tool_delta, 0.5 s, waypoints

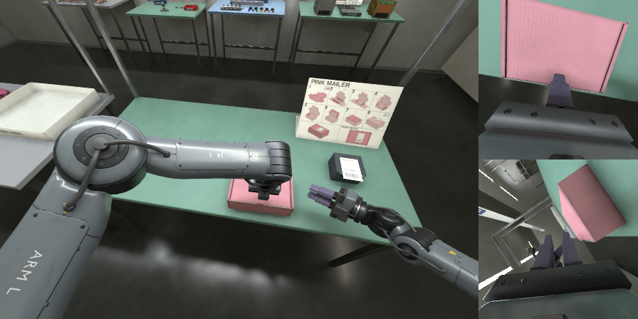R 257 564 297, -79 20 58, -6 92 -39, 20. L 81 580 305, 3 97 24, 99 0 -14, 0. Base. Head 8 52. Camera 712, 0 79 61, 100 0 0

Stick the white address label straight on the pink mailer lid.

L500500500500500500500 B503495429
